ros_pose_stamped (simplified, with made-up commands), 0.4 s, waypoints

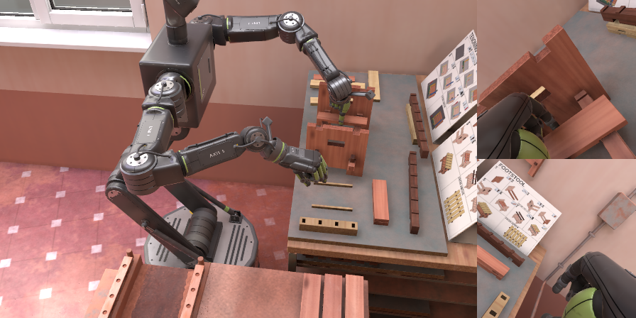R 492 -369 1041, 34 2 -94, 94 6 34, 17, tips 15 25 125, 15 69 126, 7 44 75, -10 40 66, -22 39 59. L 563 139 894, -1 1 -100, -10 -99 -1, 25, tips 16 -20 124, 16 -73 125, 7 -45 63, -10 -43 56, -22 -42 51. Base. Camera 508 -1369 1972, -17 74 -65, 98 19 -4
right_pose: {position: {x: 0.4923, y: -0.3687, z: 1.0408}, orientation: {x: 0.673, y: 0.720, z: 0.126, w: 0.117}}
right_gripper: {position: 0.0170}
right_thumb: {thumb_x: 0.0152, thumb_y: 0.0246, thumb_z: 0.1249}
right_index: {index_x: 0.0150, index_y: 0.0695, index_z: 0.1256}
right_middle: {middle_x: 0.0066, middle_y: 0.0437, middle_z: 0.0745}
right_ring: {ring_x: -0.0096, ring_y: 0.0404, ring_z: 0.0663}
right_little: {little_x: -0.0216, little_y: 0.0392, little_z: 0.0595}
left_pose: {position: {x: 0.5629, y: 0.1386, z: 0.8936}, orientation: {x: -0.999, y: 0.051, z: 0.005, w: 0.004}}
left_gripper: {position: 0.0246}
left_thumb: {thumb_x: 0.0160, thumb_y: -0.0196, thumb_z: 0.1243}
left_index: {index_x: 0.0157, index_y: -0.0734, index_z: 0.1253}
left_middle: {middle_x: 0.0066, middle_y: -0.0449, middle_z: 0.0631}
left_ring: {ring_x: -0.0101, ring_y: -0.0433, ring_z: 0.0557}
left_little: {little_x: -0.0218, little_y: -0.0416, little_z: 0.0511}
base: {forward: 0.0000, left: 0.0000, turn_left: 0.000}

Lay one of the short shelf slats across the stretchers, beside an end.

right_gripper: {position: 0.0168}
right_thumb: {thumb_x: 0.0154, thumb_y: 0.0247, thumb_z: 0.1249}
right_index: {index_x: 0.0144, index_y: 0.0696, index_z: 0.1255}
right_middle: {middle_x: 0.0066, middle_y: 0.0438, middle_z: 0.0747}
right_ring: {ring_x: -0.0096, ring_y: 0.0402, ring_z: 0.0661}
right_little: {little_x: -0.0214, little_y: 0.0392, little_z: 0.0595}
left_pose: {position: {x: 0.5625, y: 0.1384, z: 0.8884}, orientation: {x: -0.999, y: 0.050, z: 0.005, w: 0.004}}
left_gripper: {position: 0.0094}
left_thumb: {thumb_x: 0.0162, thumb_y: -0.0261, thumb_z: 0.1233}
left_index: {index_x: 0.0157, index_y: -0.0674, index_z: 0.1243}
left_middle: {middle_x: 0.0066, middle_y: -0.0450, middle_z: 0.0631}
left_ring: {ring_x: -0.0102, ring_y: -0.0436, ring_z: 0.0554}
left_little: {little_x: -0.0213, little_y: -0.0412, little_z: 0.0508}
base: {forward: -0.0001, left: 0.0000, turn_left: 0.000}
